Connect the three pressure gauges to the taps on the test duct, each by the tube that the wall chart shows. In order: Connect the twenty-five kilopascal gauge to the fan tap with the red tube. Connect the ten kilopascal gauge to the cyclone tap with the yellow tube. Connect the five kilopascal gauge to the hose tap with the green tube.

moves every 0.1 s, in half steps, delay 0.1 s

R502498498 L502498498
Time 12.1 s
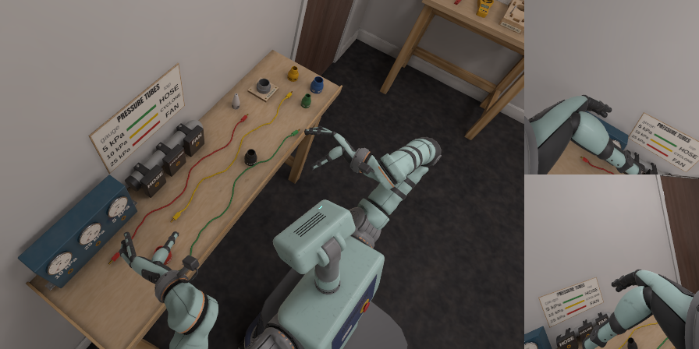C560 R549699386408539497487478597081t513490603i518589604m503590605e643723405 L456691320495537593600498507081t513510603i518411604m503411605e480722223

Lm500501500
Li498500500m500516499
L502496498i496500500m500537488
Li496500500m501547468
Li497500500m502535463
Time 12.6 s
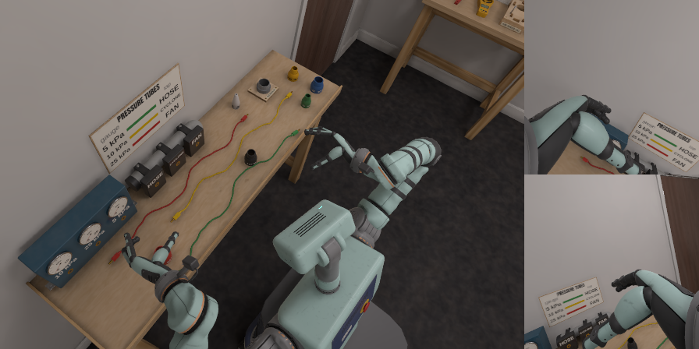C560 R549699386408540497487478597081t513490603i518589604m503590605e643723405 L456691320495537593600498507073t513510603i515411604m503439599e480722223

Lm501515473
hold
Lm500501494
hold
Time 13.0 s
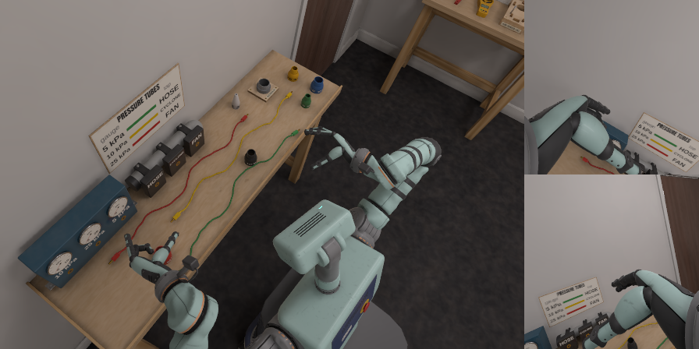C560 R549699386408540497487478597081t513490603i518589604m503590605e643723405 L456691320495537593600498507061t513510603i513411604m505463566e480722223

Rm500499500
Ri498500500m500484499
Ri496500500m500463488
Ri496500500m501453468
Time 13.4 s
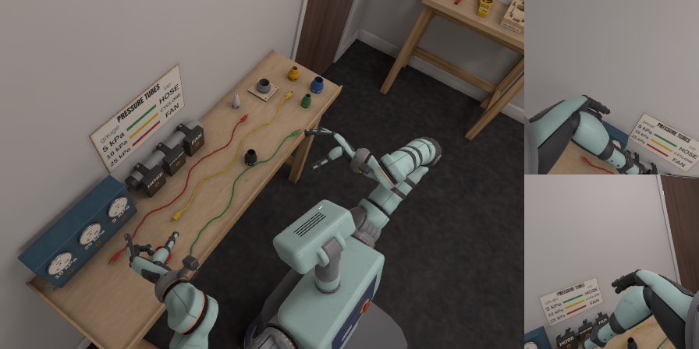C560 R549699386408540497487478597081t513490603i517589604m503579605e643723405 L456691320495537593600498507060t513511603i513411604m505464563e480722223

Ri497500500m502465463
Rm501485473
hold
Rm500499494
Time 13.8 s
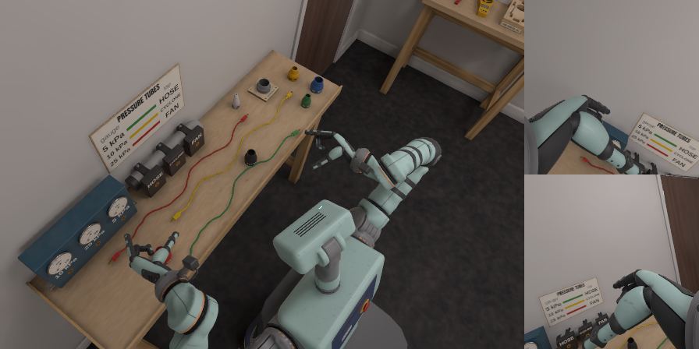C560 R549699386408540497487478597061t513489603i513589604m505537566e643723405 L456691320495537593600498507060t513511603i513411604m505464563e480722223

hold
R505492497 L505492497
R507480495e509482491 L507478495e513476492
R507464495502500502500e518464485 L509464493502500502500e527454484
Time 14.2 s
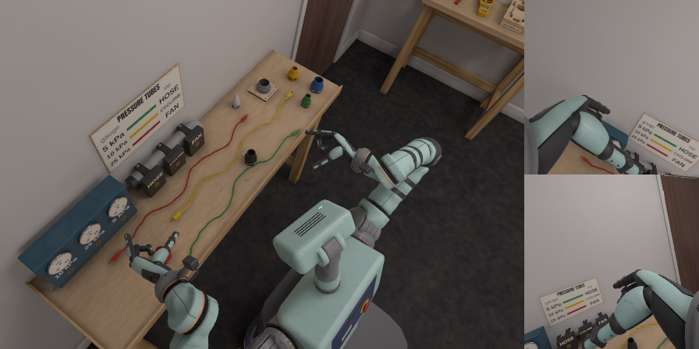C560 R549699386408540497487478597061t513489603i513589604m505536563e644723404 L456690319495537593600498507060t513511603i513411604m505464563e480721223

R509452493e523450479 L511452494e533440483
R509448495e522446475 L507446495e536432487
R504450499e520444477 L503448496e536432489
R500456502e517448480 L500456500e530438490
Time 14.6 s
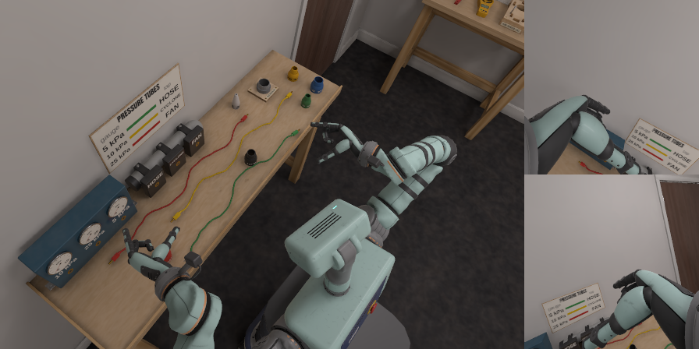C560 R550688385408539497487477596061t513489603i513589604m505536563e648713399 L458679318495536593600499506060t513511603i513411604m505464563e487709220

R500460502e517450482 L498462502e527442492
R500460500e517450482 L498460500e527442492
R502460498e517450482 L502458498e527442492
R502460498e515450482 L502460498e527442494
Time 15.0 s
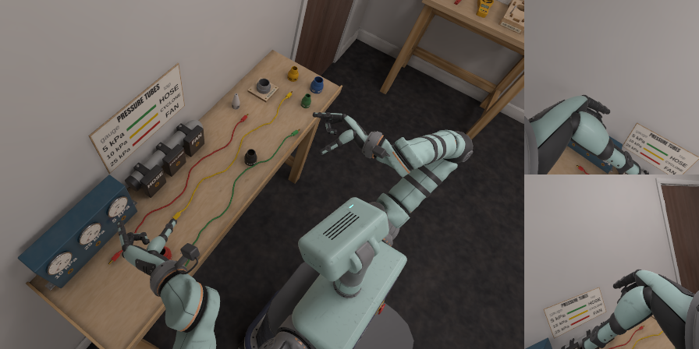C560 R550678385408539497487477596061t513489603i513589604m505536563e653699394 L457669319495536593600498506060t513511603i513411604m505464563e496692217

R502460500e515450482 L500462498e525442496
R500460502e515448482 L500462500e525442498
R498460502e513446480 L500460502e526440500
R500462500e513448480 L498462502e524442500
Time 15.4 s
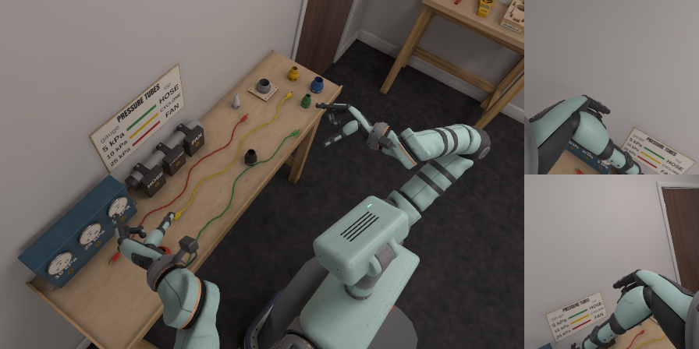C560 R550670386408539497487477596061t513489603i513589604m505536563e655690390 L457662319495536593600498506060t513511603i513411604m505464563e500682216

R500464500e513450482 L498464500e522442499
R498472502e512450486 L498472500e523444497
R500484502498500498500e508468487 L498486502498500498500e516462500
R500496500e503488492 Le510486503
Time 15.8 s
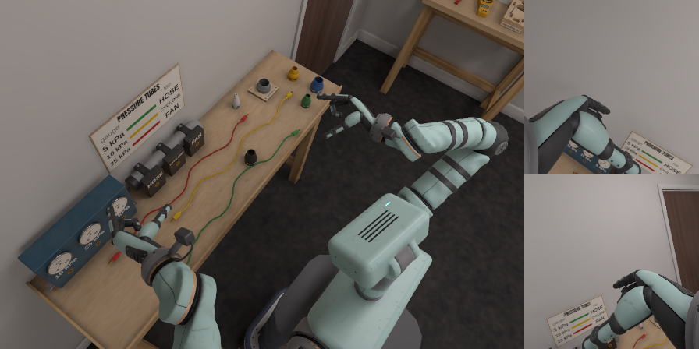C560 R549664386408539497487477596061t513489603i513589604m505536563e658679386 L456655319495536593600498506060t513511603i513411604m505464563e505670216

R500500502500500500500
hold
hold
R503494496
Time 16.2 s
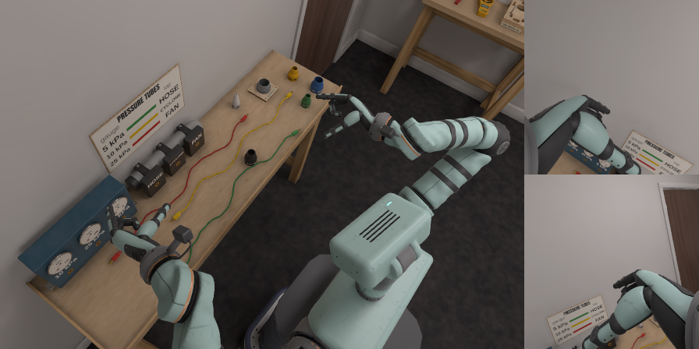C560 R549664387408540496487478597061t513489603i513589604m505536563e659678386 L456656320495537593600497506060t513511603i513411604m505464563e506668217

L501498494500500502500
L487510482495498503500
L463532464485494506500
L436564444470492510500
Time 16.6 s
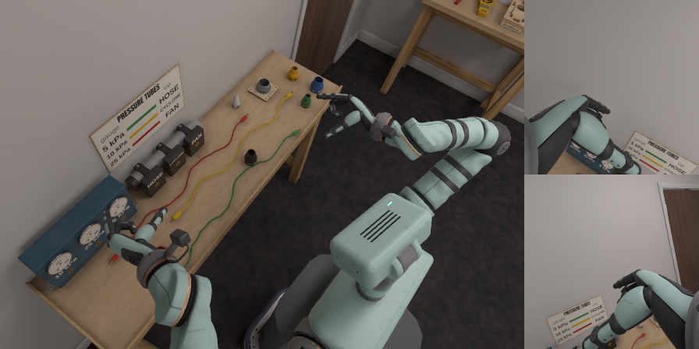C560 R549664386408539496487478597061t513489603i513589604m505536563e659678386 L453658317493540591600500508060t513511603i513411604m505464563e505669216

L416600427458494512500e450562468
L409634422446498512500e434584466
L412666428433504512500e427598475
L423692444421512512500e423608490
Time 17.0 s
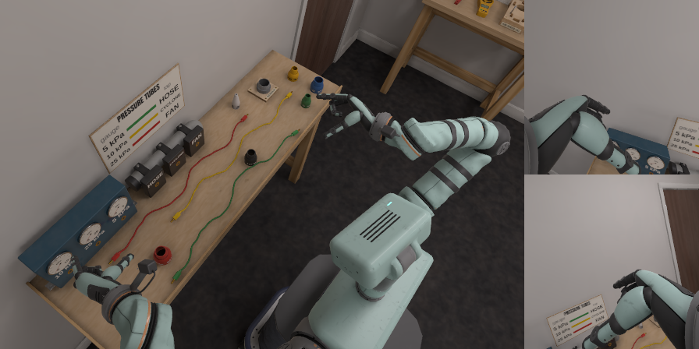C560 R549664386408539496487478597061t513489603i513589604m505536563e659678386 L432689300486572568599514506060t513511603i513411604m505464563e490688208

L446706470413524513500e420618510
L474706498407538516500e418628532
L501690531404550520500e421626555
L521664552407556525500e430620578
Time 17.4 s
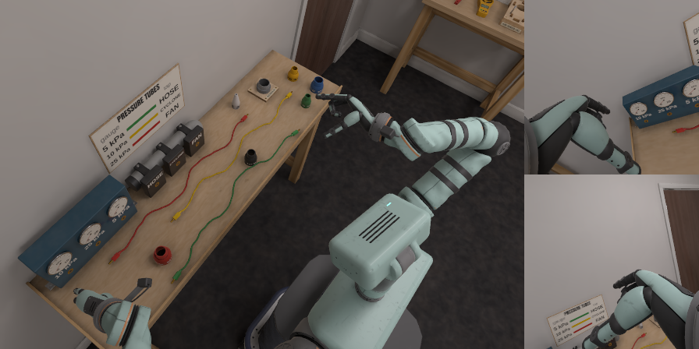C560 R548664386408540496487478597061t513489603i513589604m505536563e659678386 L424730296486597519595519474060t513511603i513411604m505464563e477708211

L533626566413556529500e442610592
L540588569420550535500e457596599
L545558567432544538500e471578599
L545530563444538536500e481560586
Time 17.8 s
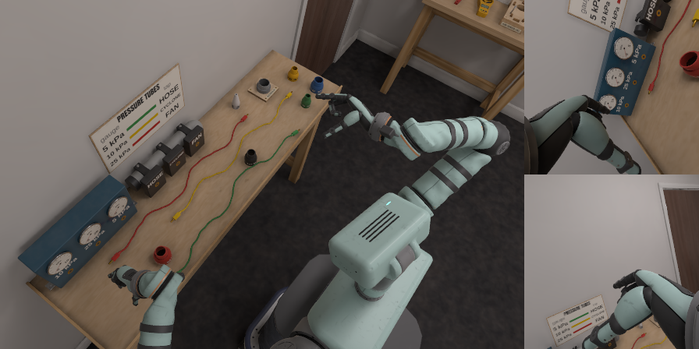C560 R548664386408540497487478597061t513489603i513589604m505536563e659677385 L430756308459586469571508430060t513511603i513411604m505464563e465733230

L540510555459530532500e491550575
L532500541472520524500
L519496521483510516500
L509496505
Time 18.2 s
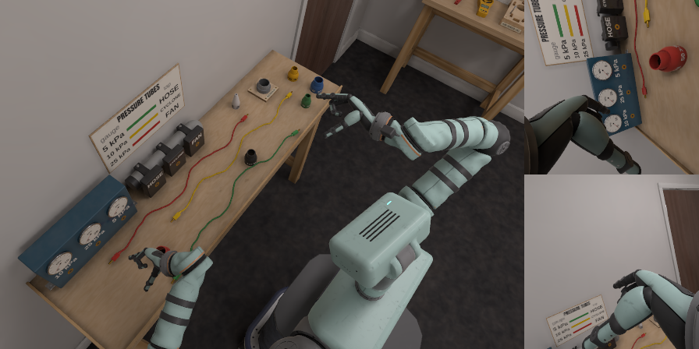C560 R549664387408539497487478597061t513489603i513589604m505536563e659677385 L437758319434562457554500416060t513511603i513411604m505464563e462744248

L504496499500502500500
hold
L500498498
hold
